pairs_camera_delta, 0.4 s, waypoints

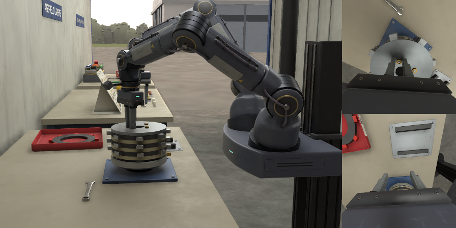R -140 -54 1683, 0 98 17, 99 -2 10, 62. L -140 38 1416, 0 98 18, -55 -15 82, 19. Base. Camera 1289, 0 -98 -18

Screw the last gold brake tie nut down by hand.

R: position x=+0 y=+0 z=+0 | L: position x=+0 y=+0 z=+0 rotation rx=-0.2 ry=-52.2 rz=-9.3 | base forward=+0 left=+0 turn_left=+0.0
